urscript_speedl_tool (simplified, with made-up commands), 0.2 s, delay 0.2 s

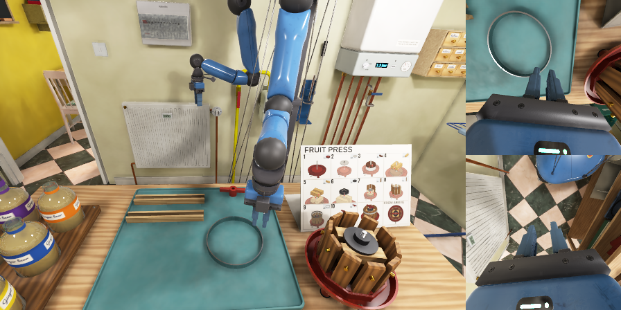R -180 417 1226, 0 100 0, 41 0 -91, 30. L 98 479 424, 1 100 0, 98 -1 -21, 17. Base. Camera 617, 2 53 85, 100 -5 0

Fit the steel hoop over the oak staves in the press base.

right: speedl(in_tool([0.000, 0.000, 0.000, 0.00, 0.00, 0.00]), a=5)
right: rq_move(174)
left: speedl(in_tool([0.009, -0.229, 0.123, 0.03, 0.01, 0.38]), a=5)
left: rq_move(210)
set_base([0.000, 0.000, 0.00])
